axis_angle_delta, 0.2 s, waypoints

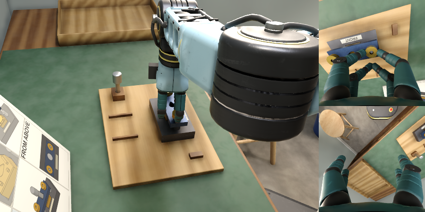R 499 -146 1115, 0 0 -100, 0 100 0, 112, tips 19 -66 131, 19 66 131, -19 66 131, -19 -66 131. L 395 251 885, 0 0 -100, -46 89 0, 20, tips 19 17 130, 19 -19 130, -19 -3 130, -19 6 130. Camera 179 743 1334, 34 -70 -63, -88 -47 4

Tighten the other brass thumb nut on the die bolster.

right position: 0.0 0.0 0.0; rotation: 0.52 0.03 -0.85 0.1
left position: 0.1 -0.4 0.0; rotation: 0.00 0.00 -1.00 12.5; gripper: 0.5; thumb: 0.0 -2.3 -1.1; index: 0.0 3.4 -1.9; middle: 0.0 3.2 -2.4; ring: 0.0 -3.1 -2.2
